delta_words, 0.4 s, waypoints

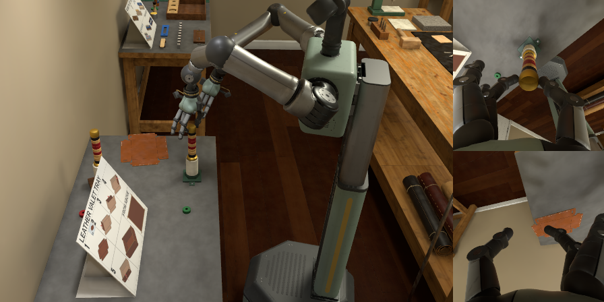R -77 1108 1891, -41 91 5, -12 0 -99, 53, tips 0 -36 145, 23 103 129, 0 35 146, -23 101 131. L -104 1029 1581, 0 100 -1, 71 1 71, 33, tips 0 27 145, 23 -78 145, 0 -24 147, -23 -78 145. Base. Camera 1291, 2 59 81, 100 -4 0

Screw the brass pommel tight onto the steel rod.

R right 0 open 1t500500500i500500500m500500500r500503498 L right 3 up 39 near 2 tipaway 0 open 20t500511500i500487493m500489499r500486492 B500501500
